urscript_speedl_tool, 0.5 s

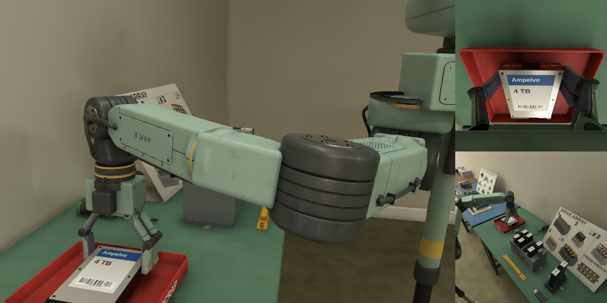R -184 352 570, -2 100 -5, 97 0 -23, 101. Base. Camera 385, 0 27 96, 100 -1 0

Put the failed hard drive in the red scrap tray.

speedl(in_tool([0.001, -0.001, 0.009, -0.01, 0.03, 0.00]), a=5)
rq_move(60)
set_base([0.000, 0.000, 0.000])
